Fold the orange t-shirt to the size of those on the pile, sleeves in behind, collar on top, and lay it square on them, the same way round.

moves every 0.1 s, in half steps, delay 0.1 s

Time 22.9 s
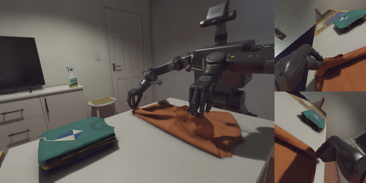C513 R494565426477596483423471443000t514540625i521551626m504550625r488547622l472549609e525527528 L554548361478596484568527568000t513459625i522450626m506449626r488453622l472451609e640509331

R504502504498500504500 L529530522496500504500
R504502504498500504500 L527532520496500506500
R504502502 L523534517496500506500
R504502502498500502500 L521534513496500504500
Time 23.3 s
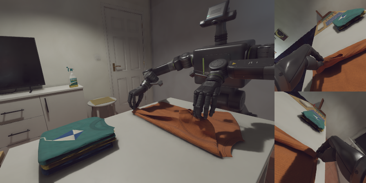C513 R494565426475595481424469443000t514540625i521551626m504550625r488547622l472549609e526528529 L560554365475595482567531567000t513459625i522450626m506449626r488453622l472451609e641513331

R504502502496500502500 L517534509496500504500
R504502502 L512534507496500504500
R504500502498500502500 L510532507496500504500
L508528506496500504500
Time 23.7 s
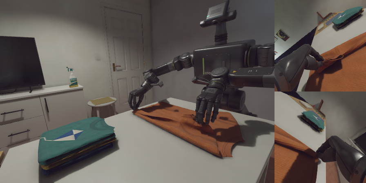C513 R495566426474594480424467444000t514540625i521551626m504550625r488547622l472549609e526528530 L562561367472594479566534567000t513459625i522450626m506449626r488453622l472451609e641519331

R502500502 L506524504e500512502
R502500502 L504520502498500504500e500508500
L502512502
hold
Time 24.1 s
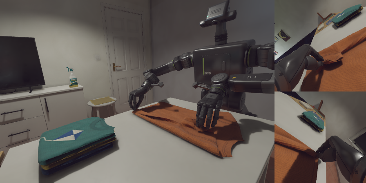C513 R495567426473594480425466444000t514540625i521551626m504550625r488547622l472549609e526529530 L563566367470593478565537566000t513459625i522450626m506449626r488453622l472451609e641521332

R502496500498500502500
hold
hold
R502498500
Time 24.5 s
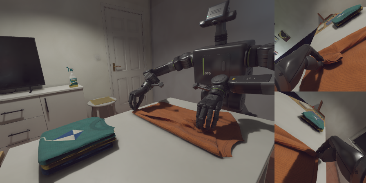C513 R495567426472594479425465444000t514540625i521551626m504550625r488547622l472549609e527529530 L563566367470593478565537566000t513459625i522450626m506449626r488453622l472451609e641521332

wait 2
R502498500502502498500
R502498500504502496500t505532484i498483492m500494496r499504500l499504500 L504498500502500498500t506468483i498516492m498508495r499495500l499496501
R502496502506500494500t502508495i499502499m500508499r499514501l498515501 L504498500504502494500t503492495i499496500m499493499r500489501l498486501
R504496502506500494500t501486500i500517500m500519501r499525502l500522501 L504496502506502492500t502514500i500483501m498483500r500479501l500478500
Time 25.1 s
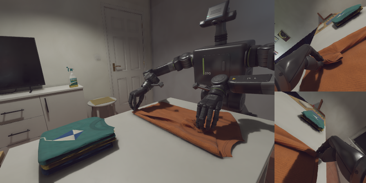C513 R495567426475595481424468444000t514541624i521553626m504552625r487552622l471554610e526528529 L563566367472594479566535566000t512459624i520449626m504447625r487448622l471446610e642520332

R506496504508500492500t501480500i500520499m500515500r500517500l501517500 L504496502508500492500t503521501i500480501m500485500r500479501l501483500
R508498504509500487500t501477501i500520498m500515500r501508498 L506498504509498489500t502523501i500480499m499485500r500487499l501491499
R508498506511500485500t500490501i500509500m500507500r501504498l501506499 L508498504511500485500t500511500i500491499m500492500r500494499l501494499
R510496507511500485500t500498500i500501500l501504499 L510500505511500483500t500502500i500498499m500496500
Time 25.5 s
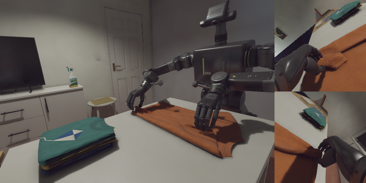C513 R496567427482598487422478442038t515520624i521574625m504572625r487569621l472572610e525527528 L564567368479597485569526568037t515480624i521427625m504429625r487429622l472429610e642519331

R515496509511500485500 L512498507511500483500
R521498511511500483500 L517500511511500483500
R525498513511500485500 L519498513513500485500
R529500516511500485500 L523500515513500485500e500488498
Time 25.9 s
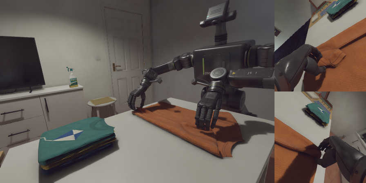C513 R499567429491599493420489441036t515522624i521572625m504572625r487572621l473574609e524525527 L567567370489599491571514569036t515479625i521428625m504428625r487428622l472425609e641518331

R531500518509500487500 L523500517511500485500
R533500520509500487500 L525498517509500485500
R535498522 L525496517505500490500
R535496522 L527494516504500494500
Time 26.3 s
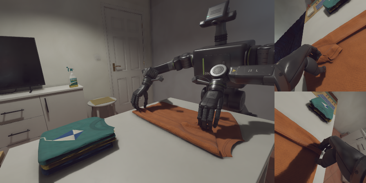C513 R506567433500600500420500441036t515522624i521572625m504572625r487572621l473574609e524524527 L571567374498600499571502570035t515479625i521428625m504428625r487428622l472425609e641516331

R535496524 L525492517
R533490522 L523488515
R529480520 L519480513502500496500
R525470517 L515470509506500494500
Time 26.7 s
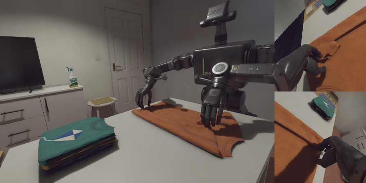C513 R513566438500600500420500441036t515522624i521572625m504572625r487572621l473574609e525523532 L576565377500600500571500570035t515479625i521428625m504428625r487428622l472425609e641516331

R521458513 L508458508508500492500
R517448511 L506452504506500492500
R512442507 L504448502504500494500e494464498
R506446504 L502452500504500496500
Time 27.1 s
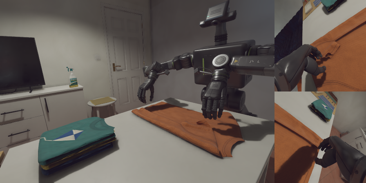C513 R516557440500600500420500441036t515522624i521572625m504572625r487572621l473574609e525519533 L578557378506600504571493570035t515479625i521428625m504428625r487428622l472425609e641511330

R504464502 L502466500
L502486500
R502496500
hold
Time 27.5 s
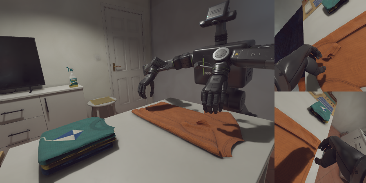C513 R516553441500600500420500441036t515522624i521572625m504572625r487572621l473574609e525518533 L578553378507600505571492570035t515478625i521428625m504428625r487428622l472425609e641508330

hold
B497500500
B486500500
B471500500
B456500500
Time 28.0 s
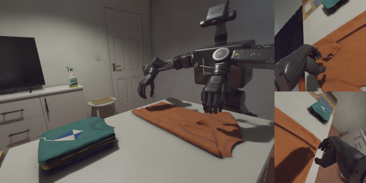C513 R518553442501600501420501441036t515522624i521572625m504572625r487572621l473574609e529517536 L579553379507600506571491570035t515478625i521428625m504428625r487428622l472425609e645508333

B446500500
B439500500
B437500500
B440500500
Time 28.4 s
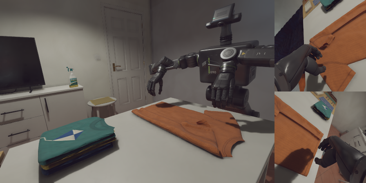C513 R537552456500600500420500441036t515522624i521572625m504572625r487572621l473574609e548517550 L599552393506600505571492570035t515478625i521428625m504428625r487428622l472425609e664508347

B447500500
B458500500
B471500500
B487500500
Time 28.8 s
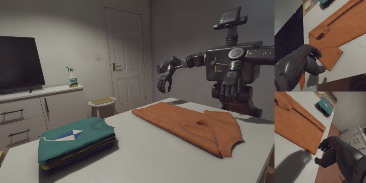C513 R554552468500600500420500441036t515522624i521572625m504572625r487572621l473574609e563518561 L615552406506600505571492570035t515478625i521428625m504428625r487428622l472425609e678508358

hold
hold
hold
hold
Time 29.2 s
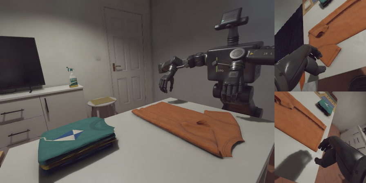C513 R554553469500600500420500441036t515522624i521572625m504572625r487572621l473574609e563518561 L616553406507600505571492570035t515478625i521428625m504428625r487428622l472425609e679508359

hold
hold
hold
hold
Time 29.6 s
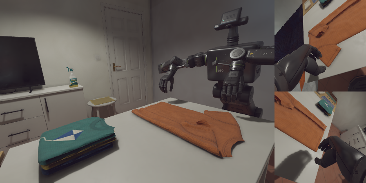C513 R554553469500600500420500441036t515522624i521572625m504572625r487572621l473574609e563518561 L616552406506600505571492570035t515478625i521428625m504428625r487428622l472425609e679508359

R496504496 L500504498500504502500
R487508491 L500510496498510502500
R479516485 L498516494498514504500
R475520481 L498520492496516504500
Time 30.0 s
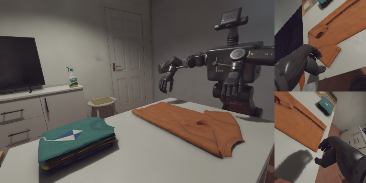C513 R553554468500600500420500441036t515522624i521572625m504572625r487572621l473574609e563518560 L616554406506600504574493567035t515478625i521428625m504428625r487428622l472425609e681509358

R471526480 L495524490496520506500
R469526480 L495526490496522506500
R469524480 L495526490498520506500
R471522480 L496524492498518504500
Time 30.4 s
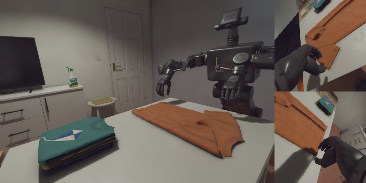C513 R546559464500600501420501441036t515522624i521572625m504572625r487572621l473574609e562521557 L614559404503600501582497557035t515478625i521428625m504428625r487428622l472425609e687512357

R477518481 L496520492498516504500
R481514487 L498514494498512504500
L500508496498508502500
R498502498
